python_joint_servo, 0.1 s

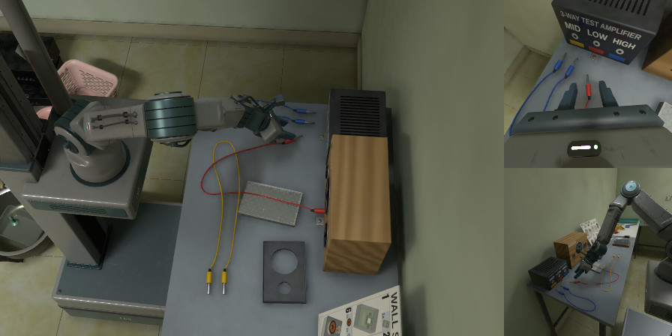R joints 27 48 51 128 -143 29 -70, 560 174 873, 57 32 -76, 49 -87 1, 42. Torso joints 519. Camera 602 -754 2252, -8 50 -86, 99 11 -3
arm.servo_j([0.476, 0.838, 0.899, 2.237, -2.493, 0.504, -1.214])
arm.gripper.move(0.042)
torso.move(0.519)

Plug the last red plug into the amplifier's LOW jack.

arm.servo_j([0.471, 0.878, 0.890, 2.227, -2.523, 0.522, -1.216])
arm.gripper.move(0.030)
